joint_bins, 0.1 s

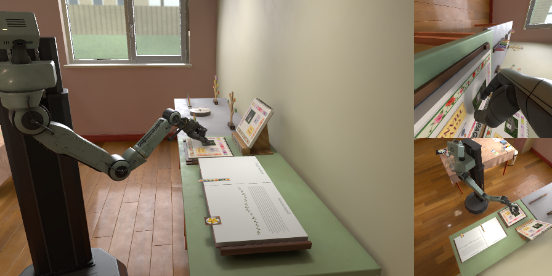R joints -104 41 89 4 -73 -78, -92 765 1, 36 73 -58, -93 35 -14, 17, tips 20 32 149, 20 83 150, 8 53 89, -13 49 80. Torso joints 371. Base. Camera 1277 163 559, -86 38 -34, 40 92 1

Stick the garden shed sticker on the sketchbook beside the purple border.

128 128 128 128 128 128 35 128 128 128 128 128 128 128 128 128 128 128 128 128 128 128 128
